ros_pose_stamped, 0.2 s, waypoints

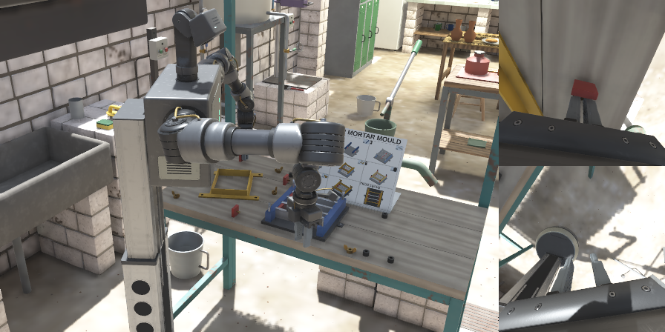R 402 -199 1072, 0 0 -100, 53 -85 0, 32. L 186 748 895, 0 0 -100, 50 87 0, 7. Base. Camera 296 -1504 1933, -4 90 -43, 100 4 1
right_pose: {position: {x: 0.4018, y: -0.1991, z: 1.0721}, orientation: {x: -0.961, y: -0.278, z: -0.002, w: 0.000}}
right_gripper: {position: 0.0319}
left_pose: {position: {x: 0.1865, y: 0.7479, z: 0.8950}, orientation: {x: 0.257, y: 0.966, z: 0.000, w: 0.001}}
left_gripper: {position: 0.0070}
base: {forward: 0.0000, left: 0.0000, turn_left: 0.000}

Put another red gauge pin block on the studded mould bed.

right_pose: {position: {x: 0.4013, y: -0.1997, z: 1.0722}, orientation: {x: -0.961, y: -0.278, z: -0.002, w: 0.000}}
left_pose: {position: {x: 0.1898, y: 0.7411, z: 0.9303}, orientation: {x: 0.274, y: 0.962, z: 0.000, w: 0.002}}
left_gripper: {position: 0.0000}
base: {forward: -0.0002, left: 0.0000, turn_left: 0.000}
